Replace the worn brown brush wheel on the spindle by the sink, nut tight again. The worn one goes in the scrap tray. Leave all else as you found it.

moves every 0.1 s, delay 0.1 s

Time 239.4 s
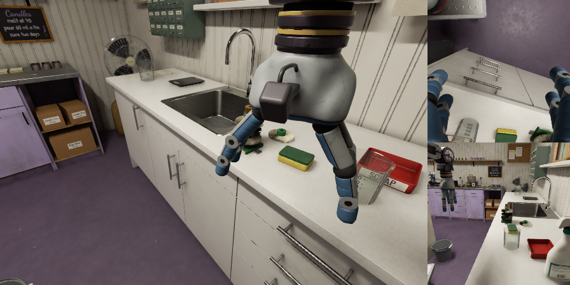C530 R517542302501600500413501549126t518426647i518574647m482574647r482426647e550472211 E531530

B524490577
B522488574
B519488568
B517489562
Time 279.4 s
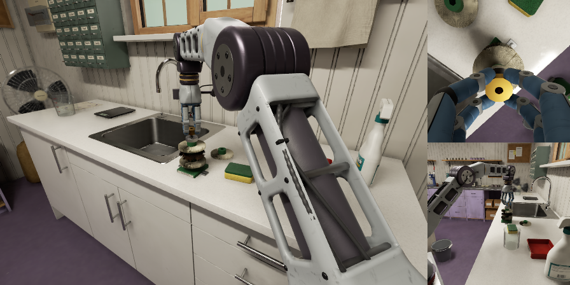C524 R482560412500600500521500402009t520489646i518514646m482513646r482488646e517505325 E486524

R500496500
R500494500
R500493500
R500487499
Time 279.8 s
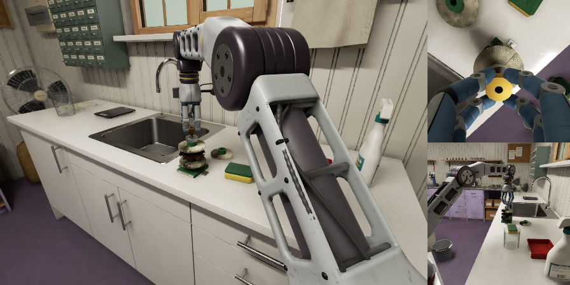C524 R482559412500600500521500402008t520490646i518514645m482512645r482489645e517505325 E486524

R501484497
R505495489500501500500
R509510480500503500500
R513522470500504500500
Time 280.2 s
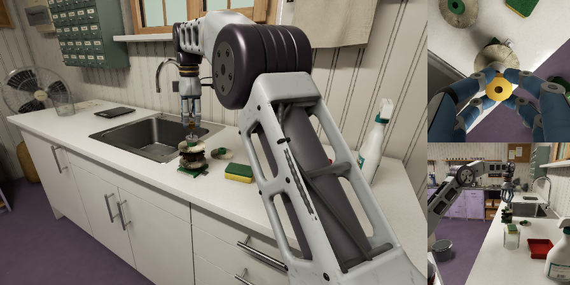C524 R483555410500600500520500402008t520490646i518514645m482511645r482489645e518503323 E486524

R515531463500505500500
R517534460500505500500
R517535460500505500500
R516538464500505500500
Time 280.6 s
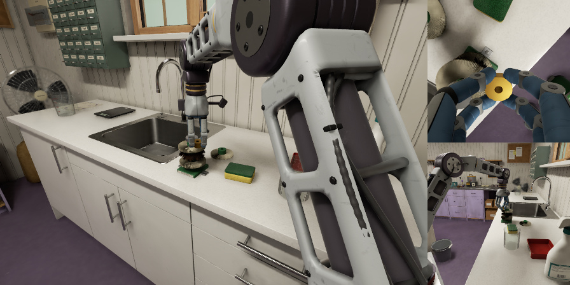C524 R489567395500600500514500401008t520490646i518514645m482511645r482489645e524491309 E486524

R513541469499505500500
R508546481499505500500
R503545492500504500500
R501535499500503499500
